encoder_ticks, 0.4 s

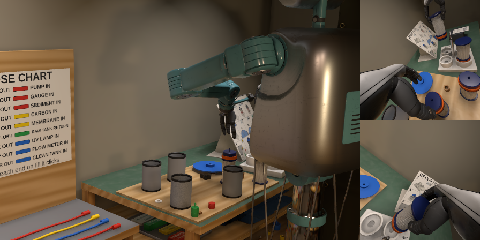R joints 47 45 -33 82 51 -69 11, 573 -353 289, -2 3 -100, 99 12 -2, 46, tips 15 15 124, 24 76 126, 7 76 125. L joints 69 18 -92 95 41 -59 70, 448 -44 220, -12 -15 -98, -92 38 6, 77, tips 15 -1 124, 24 -92 126, 6 -93 125. Torso joints 488. Base. Camera -934 1183 658, 80 -56 -21, -57 -82 3
2582,2557,1677,2982,2626,1258,2174,46,15,15,124,24,76,126,7,76,125,2838,2248,1001,3132,2520,1375,2841,77,15,-1,124,24,-92,126,6,-93,125,488,0,0,2048

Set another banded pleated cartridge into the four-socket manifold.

2512,2529,1666,2882,2605,1402,2100,31,16,33,121,23,66,123,7,65,122,2812,2202,930,3088,2401,1387,2805,77,15,-1,124,24,-93,126,6,-93,125,488,0,0,2048
